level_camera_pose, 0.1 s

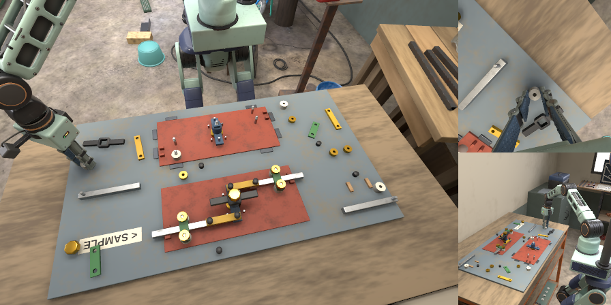R -405 576 317, 0 100 1, -95 0 30, 26. Base. Camera 615, 2 85 52, 100 -2 0
R399644329500600501405500530026 B500500500

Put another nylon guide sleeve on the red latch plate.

R400642330500600501405500530015
